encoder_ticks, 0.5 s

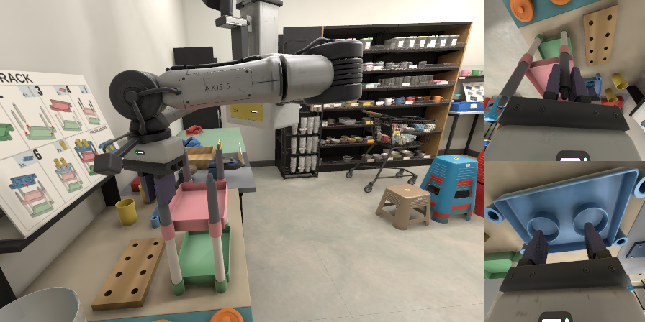R joints 68 17 -93 98 68 -84 120, 449 6 905, 0 1 -100, -60 -80 -1, 63. L joints 97 48 -99 83 95 -86 63, 596 335 1096, 0 0 -100, 47 -88 0, 17. Torso joints 401. Base. Camera 711 714 1280, -60 -73 -33, -76 65 -4
2824,2240,993,3169,2821,1092,3413,63,3149,2598,917,2997,3133,1066,2762,17,401,0,0,2048

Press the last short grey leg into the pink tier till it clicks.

2798,2232,966,3131,2795,1127,3400,54,3148,2601,917,3002,3127,1070,2765,42,402,0,0,2048
